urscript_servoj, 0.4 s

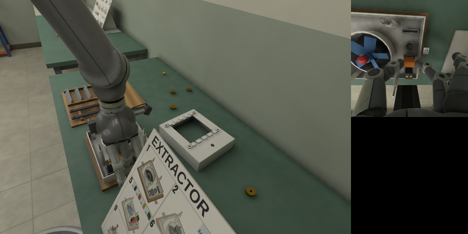R joints -29 31 -34 131 25 31 54, 448 -26 55, -2 -4 -100, -8 -100 4, 25, tips 0 -25 176, 30 110 167, 0 23 178, -30 111 167. Torso joints 823. Base. Camera 344 -406 511, 48 62 -63, 81 -58 5
servoj([-0.5034, 0.5388, -0.5965, 2.2942, 0.4441, 0.5474, 0.9485])
rq_move(214)
set_thumb([0.000, -0.025, 0.176])
set_index([0.030, 0.110, 0.167])
set_middle([0.000, 0.023, 0.178])
set_ring([-0.030, 0.111, 0.167])
set_torso([0.823])
set_base([0.000, 0.000, 0.0000])

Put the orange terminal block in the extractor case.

servoj([-0.5405, 0.5083, -0.6337, 2.2977, 0.4021, 0.5794, 0.9721])
rq_move(200)
set_thumb([0.000, -0.030, 0.176])
set_middle([0.000, 0.027, 0.179])
set_base([0.000, 0.000, -0.0004])
